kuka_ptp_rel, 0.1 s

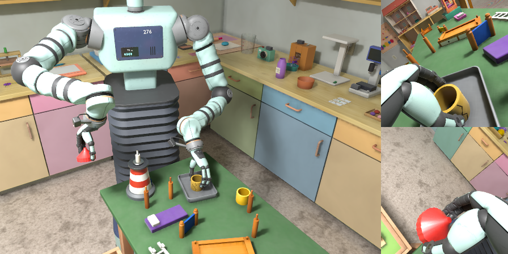R joints 73 44 -68 85 133 -138 -102, 495 -210 949, 32 1 -95, -80 -53 -28, 48, tips 15 9 105, 17 71 106, 4 67 105. L joints 19 24 -41 96 10 -80 110, 482 144 771, 23 -19 -96, -87 -48 -11, 41, tips 13 -10 104, 18 -64 105, 3 -65 105. Torso joints 296. Base. Camera 1353 -95 1512, -85 20 -49, 23 97 1

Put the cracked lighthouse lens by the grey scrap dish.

R: GRIP(32.5)
L: PTP_REL {A1 -0.16, A2 -0.51, A3 0.27, A4 -0.11, A5 -0.33, A6 -0.66, A7 0.50}
L: GRIP(27.9)
L: SET_thumb({thumb_x -0.5, thumb_y 7.6, thumb_z 0.5})
L: SET_index({index_x 0.1, index_y -4.5, index_z 0.5})
L: SET_middle({middle_x 0.0, middle_y -3.0, middle_z 0.5})
